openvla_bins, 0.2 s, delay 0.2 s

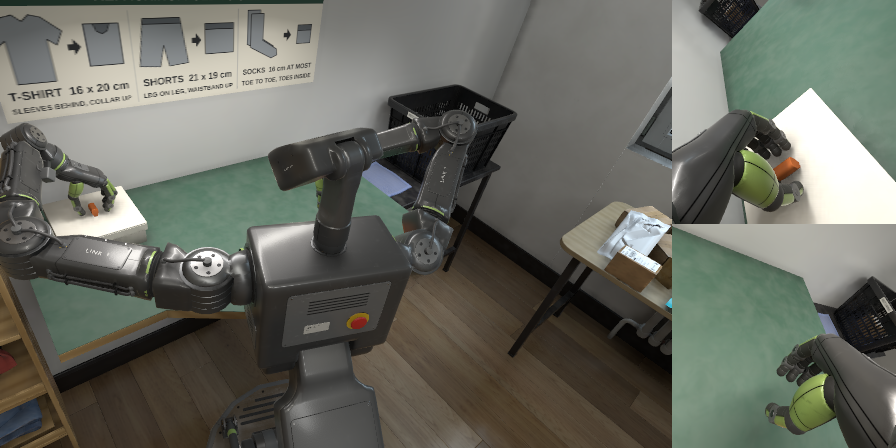R -43 -71 1212, -14 78 61, 1 -62 79, 35, tips 15 22 125, 21 72 126, 4 72 125, -12 73 121, -27 74 110. L -609 -39 1086, -18 78 60, -79 24 -56, 40, tips 15 -19 125, 21 -74 125, 4 -74 125, -12 -78 121, -28 -80 109. Base. Camera 820, 16 -77 -61

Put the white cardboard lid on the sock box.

128 128 128 128 128 128 94 128 128 128 128 128 128 128 128 128 128 128 128 128 128 128 130 119 121 128 128 128 108 128 128 128 128 128 128 128 128 128 128 128 128 128 128 128 128 128 128
